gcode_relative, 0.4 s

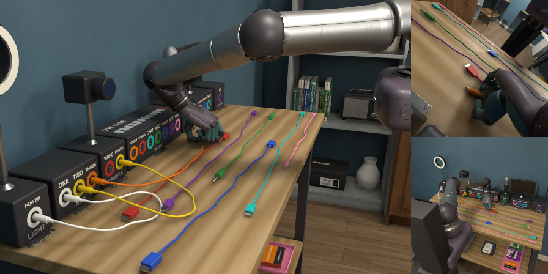R 582 -54 796, 4 -19 -98, -98 -21 0, 12, tips 17 28 107, 17 66 107, 7 44 74, -9 40 65, -22 39 59. Base. Camera 184 998 1196, 33 -89 -32, -94 -35 0

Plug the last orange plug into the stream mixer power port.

G91 G1 X0.4 Y-4.5 Z-0.8 A0.0 B0.0 C0.0 S11.3
